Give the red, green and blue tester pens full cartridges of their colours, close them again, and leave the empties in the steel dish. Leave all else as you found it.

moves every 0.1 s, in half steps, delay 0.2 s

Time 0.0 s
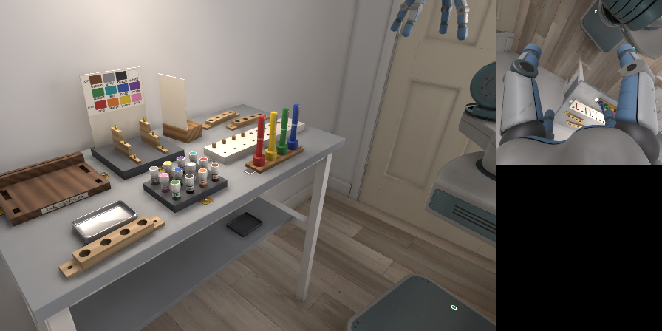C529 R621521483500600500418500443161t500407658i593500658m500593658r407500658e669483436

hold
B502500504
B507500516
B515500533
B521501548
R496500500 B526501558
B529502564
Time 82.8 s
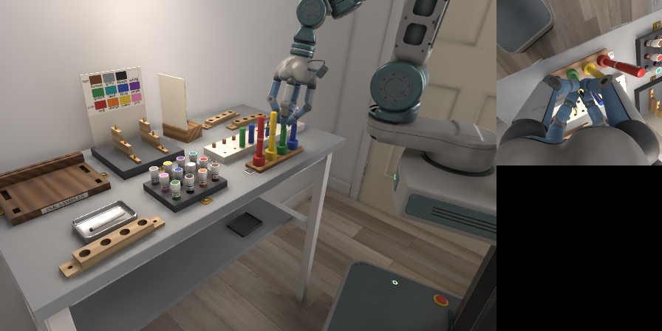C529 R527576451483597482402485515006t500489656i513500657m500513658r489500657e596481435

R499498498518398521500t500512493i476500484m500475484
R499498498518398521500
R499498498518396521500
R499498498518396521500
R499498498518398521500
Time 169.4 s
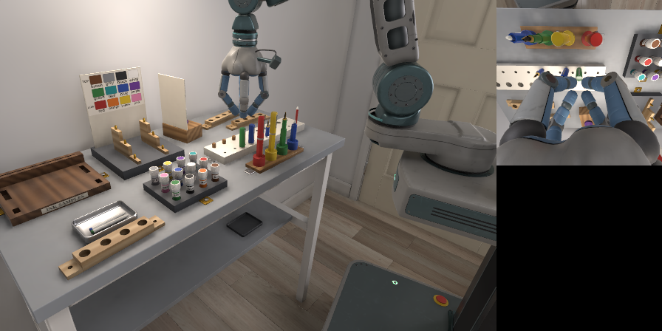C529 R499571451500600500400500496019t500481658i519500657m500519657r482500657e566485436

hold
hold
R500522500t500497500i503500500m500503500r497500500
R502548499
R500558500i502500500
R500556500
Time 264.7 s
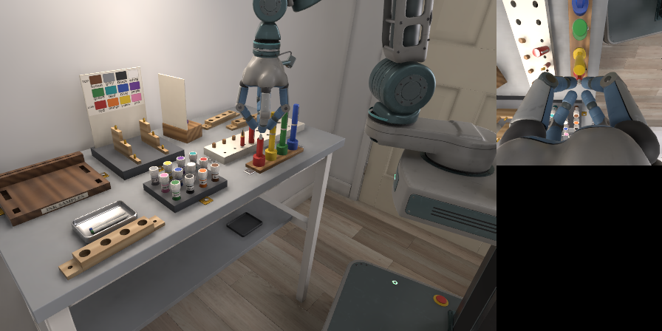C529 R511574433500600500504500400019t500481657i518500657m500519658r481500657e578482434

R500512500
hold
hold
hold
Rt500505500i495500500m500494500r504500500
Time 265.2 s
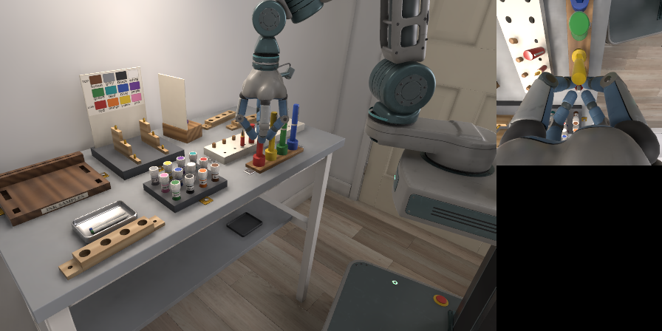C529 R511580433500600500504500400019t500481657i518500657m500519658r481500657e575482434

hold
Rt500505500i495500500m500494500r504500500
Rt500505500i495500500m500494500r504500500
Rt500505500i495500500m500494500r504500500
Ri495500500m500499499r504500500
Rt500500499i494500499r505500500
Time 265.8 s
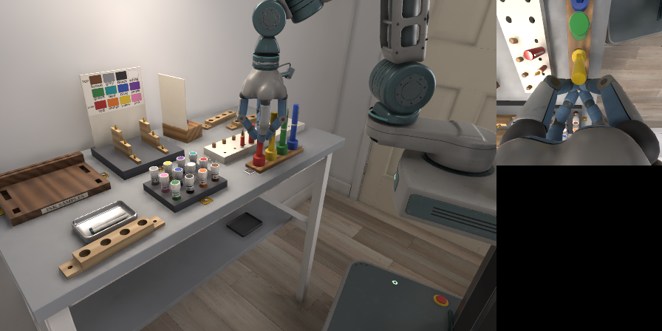C529 R511580433500600500504500400005t500488658i513500658m500512659r486500657e575482434

Rt500505497i494500496m500491495r505500497
Rt500512493i484500490m500480490r515500491
Rt500518490i476500484m500472484r524500484
Rt500519489i474500483m500471482r526500483
Ri475500483
hold
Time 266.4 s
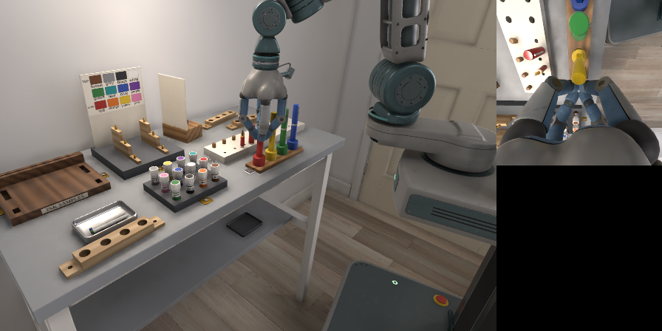C529 R511580433500600500504500400001t500490657i509500657m500510658r488500657e575482434

Ri476500484r526500483
hold
R500498500
R500496500
R500492500
R500486500
R500484500
R500482500
R500478500
R500478500
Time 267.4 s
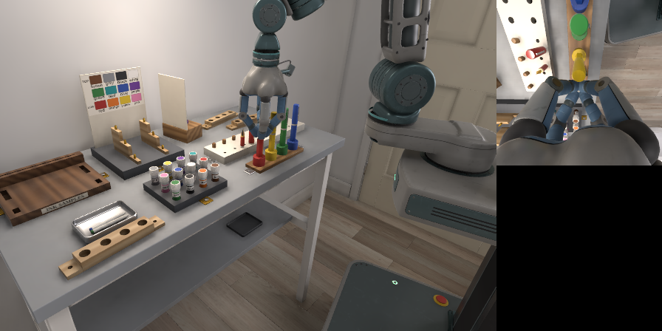C529 R511578433500600500504500400001t500490657i509500657m500510658r488500657e576482434

R500484500
hold
hold
hold
hold
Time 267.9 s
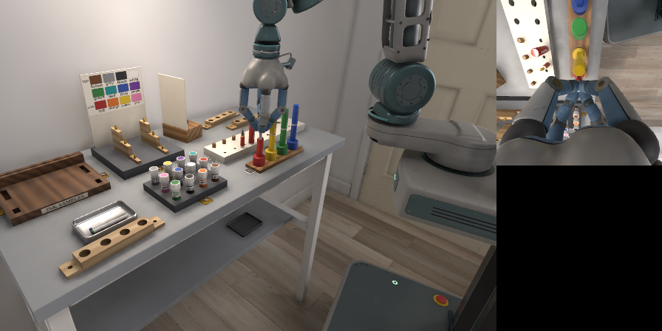C529 R511574433500600500504500400001t500490657i509500657m500510658r488500657e578482434

hold
Rt500517490i477500485m499472481r526500482
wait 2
R500472500
R500448500
R500442500
R500446500m499472481
R500448500m499472481
R500446500500502500500m499472481
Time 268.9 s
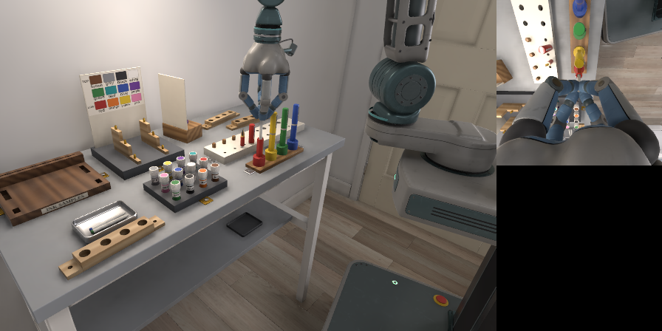C529 R511565433500600500504500400001t500490657i509500657m500510658r489500657e580481434

R490436493496508502500m499472481
R477424482494516505500m499472481
R452446466487534510500m499472481r527500482
R432478451478550514500m499472481e456506493
R416504439469560514500m499472481e446510496
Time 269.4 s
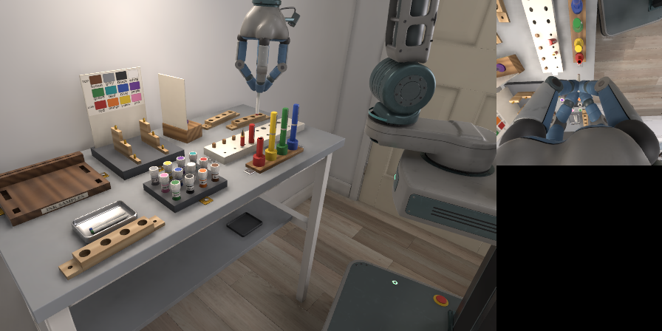C529 R505546429495600495490495401001t500490657i509500657m500510658r489500657e580481433

R405516429461568515500m498472480
R399524425455572511500m498472480r527500481
R396524424451572509500m498472480
R396524424448570506500m498472481
R396524424444568503500m498472481
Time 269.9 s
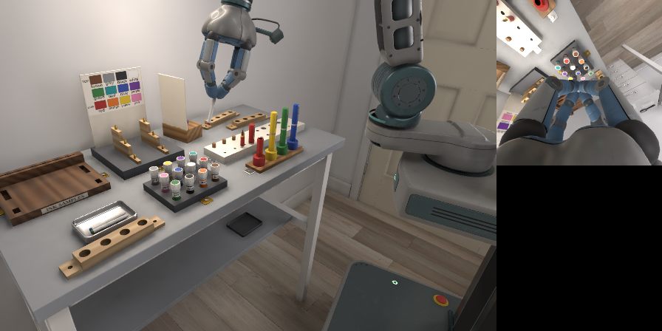C529 R482549412476594474442465426000t500490657i509500657m500509658r489500657e568484432

R396530424443564499500m498472481
R398536423444558497500m498472481
R405550429450546496500i478500485m498472481
R412568434460534498500m498472481
R425580446473522499500t499517490m498472481
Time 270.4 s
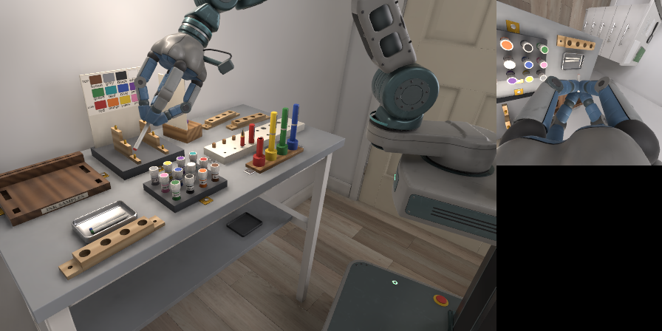C529 R452558389455574450415447497000t500490657i509500657m500509658r489500657e548494428

R444584457t499517490m498472481
R460574470496504502500t499517490m498472481
R471558478t499517490m498472480
R483536486t499517490m498472480
R493516494t499517490m498472481
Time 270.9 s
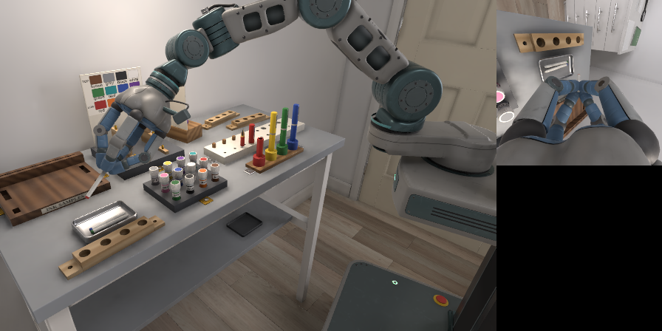C529 R438576378451569446415449512000t500490657i509500657m500509658r489500657e535505424

Rt499517490m498472481
Rt499517490m498472481
Rt499517490m498472481
Rt499517490m498472481
Rt499517490m498472481
Rt499517490m498472481
Rt499517490m498472481
R500512500t499517490i478499486m498472481
R499534498t499517490i478499486m498472481
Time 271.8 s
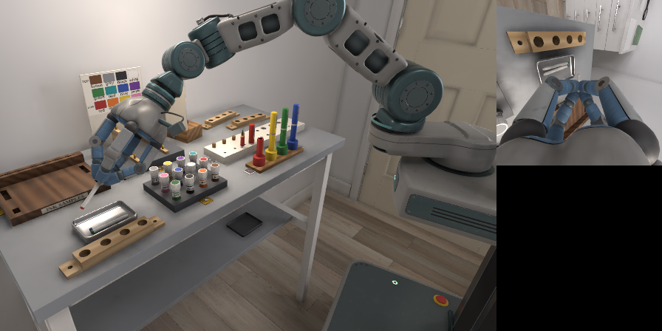C529 R437579377450568446415448512000t500490657i509500657m500509658r489500657e533509422

R497546499t499517490i478499486m498472481
R500544500i478499486m498472481
R501530502t499517490m498472480
Rt499517490m498472480
R500502500t499517490m498472480r527499480
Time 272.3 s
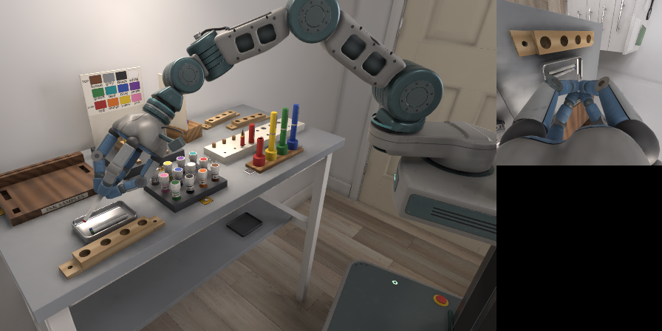C529 R436588377451568446415448512000t500490657i509500657m500509658r489500657e531512422

Rt499517490m498472480r527499480
Rt499516491i479499487m498473482r526499482
Rt500508496i490500494m499486492r513500492
Rt500499500i501500500m500501500r499500500
Rt500498500i502500500m500502500r498500500
Rt500496500i504500500m500504500r496500500
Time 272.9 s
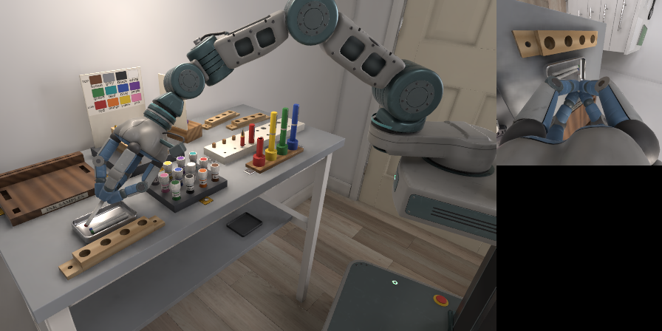C529 R436589377450568446415448512002t500489657i509500657m500510658r488500657e530513422

Rt500490500i511500500m500511499r490500500
Rt500490500m500511499r490500500
Rt500494500m500507499r495500500
Rt500499500i503500500m500502500
R500484500
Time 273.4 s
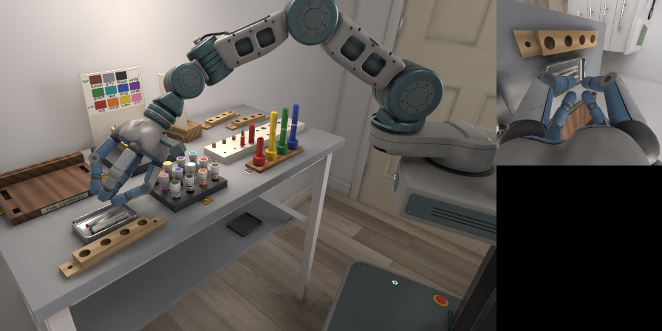C529 R436589377450568446415448512024t500479658i520500658m500521658r478500657e530513422

R500460500
R501434502
R501414502
R509400511503496501500
R525392526509492500500
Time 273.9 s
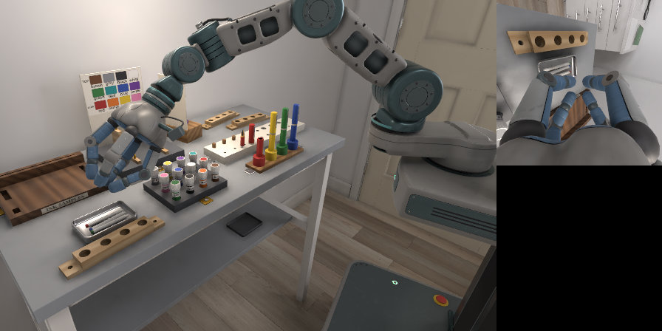C529 R436576377450568447416448512024t500479658i522500658m500522658r478500657e534508423

R545408552516486502500
R566440576523480503500
R578470592528476503500
R584490596530472504500
R587500597529470502500
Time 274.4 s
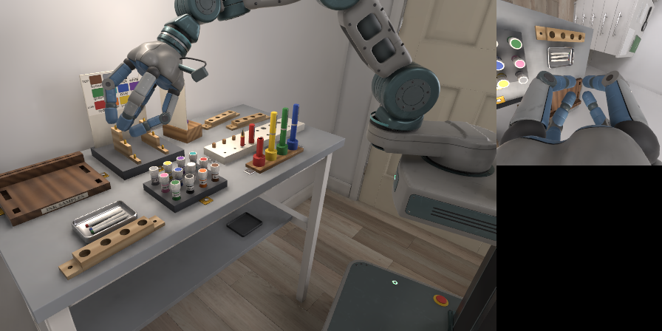C529 R448557390454574451416445495024t500479658i522500658m500522658r478500657e543497428

R587502597529470500500
R585502598529470500500
R585504598528470499500e554478524
R587504597526468499500e551482521
R587504597525468498500
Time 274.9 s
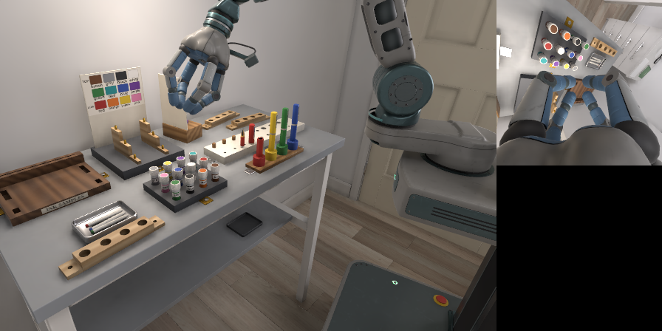C529 R473556420464586462426450456024t500479658i522500658m500522658r478500657e563486439

R586502600526468495500
R585502598524466496500
R584504596524466496500
R585504598524466494500
R587502597521464493500
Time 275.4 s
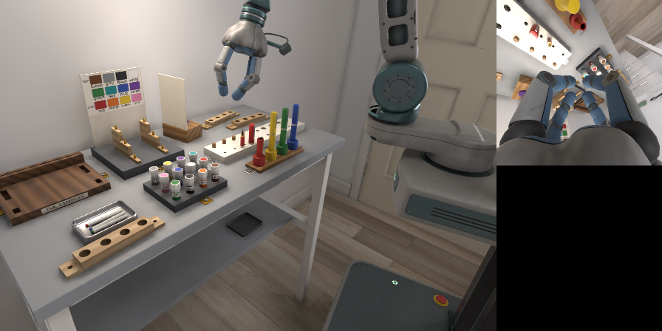C529 R494557444474593472442462428024t500479658i522500658m500522658r478500657e574483444

R585502598521464493500
R585502598521466493500
R586504595520466491500
R587504597519464489500
R585502598519464489500
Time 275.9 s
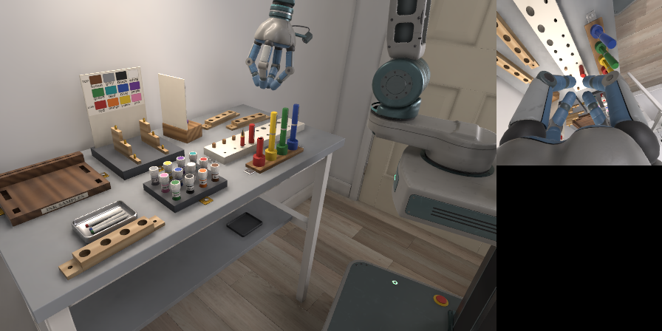C529 R519557473486598486470482406024t500479658i522500658m500522658r478500657e589481450

R582504595517464488500
R579510590515466489500
R566532574513472490500
R545560552509482491500
R524570529506490495500
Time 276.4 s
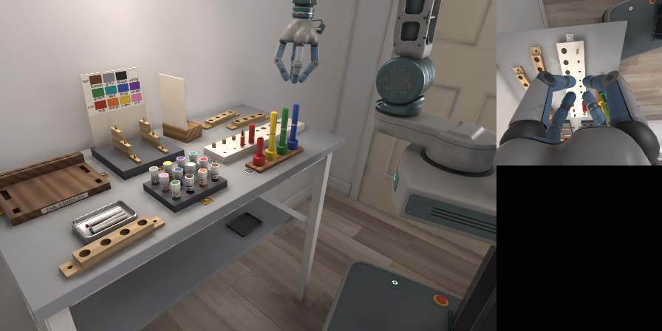C529 R540560498497600497499497400024t500479658i522500658m500522658r478500657e596481455

R509562511
R504540500
R500518500
hold
hold
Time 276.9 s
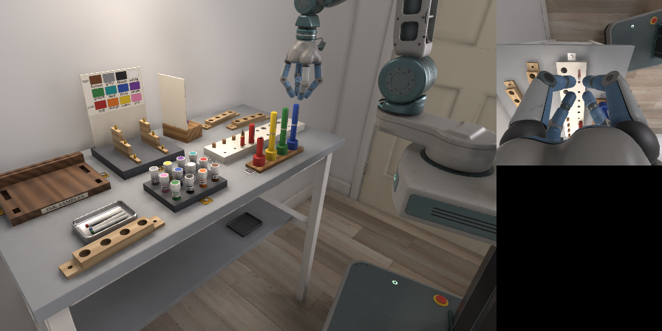C529 R543573501499600500504500400024t500479658i522500658m500522658r478500657e595481458

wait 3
R502518499
R502538499
R502544499
R500538500
R500530500
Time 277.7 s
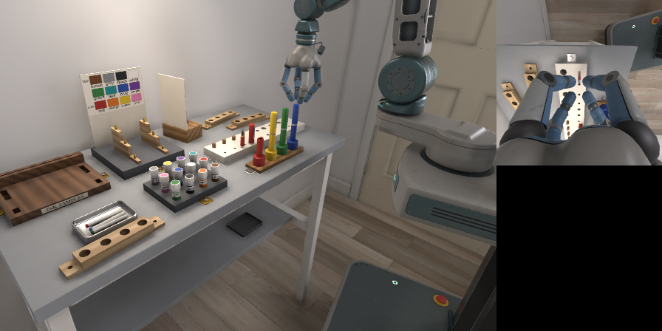C529 R543577501500600500504500400024t500479658i522500658m500522658r478500657e593482459

R500522500
hold
R500502500
hold
hold
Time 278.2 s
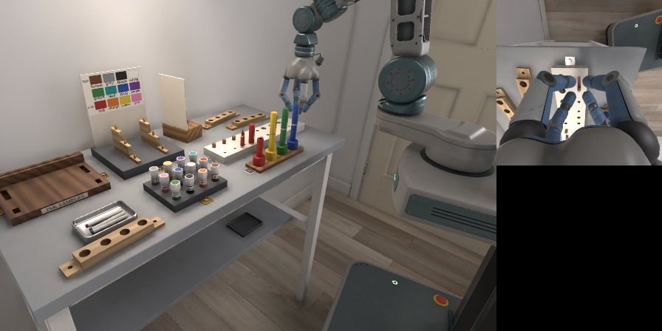C529 R543584501500600500504500400024t500479658i522500658m500522658r478500657e591482461

Rt500505500i495500500m500495500r504500501
hold
Rt500505500i495500500m500494500r505500500
Rt500505500i495500500m500494500r506500500
Rt500505500i495500500m500494500r506500500
Rt500506500i495500500m500494500r505500500
Rt500506500i494500500m500494500r506500500
